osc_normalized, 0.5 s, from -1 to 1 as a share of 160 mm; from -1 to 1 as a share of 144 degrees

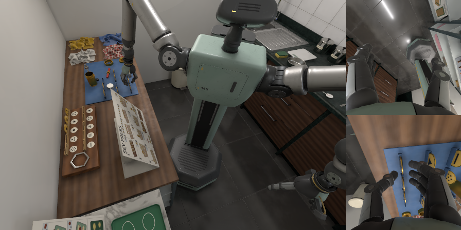R -65 -597 882, 8 -10 -99, 61 -79 12, 24, tips 0 -21 145, 23 20 147, 0 20 146, -23 20 147. L 435 372 1035, 0 0 -100, 0 -100 0, 126, tips 0 76 145, 23 -74 147, 0 -74 147, -23 -74 147. Base. Camera 730 -34 1706, -59 -16 -79, -32 95 4

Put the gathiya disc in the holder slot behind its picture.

[-0.001, 0.002, -0.019, 0.000, 0.000, 0.000, 0.62, 0.000, 0.000, 0.000, 0.000, 0.000, 0.000, 0.000, 0.000, 0.000, 0.000, 0.000, 0.000, 0.001, -0.001, 0.000, 0.000, 0.000, 0.000, -1.00, 0.000, 0.000, 0.000, 0.000, 0.000, 0.000, 0.000, 0.000, 0.000, 0.000, 0.000, 0.000, 0.000, 0.000, 0.000]
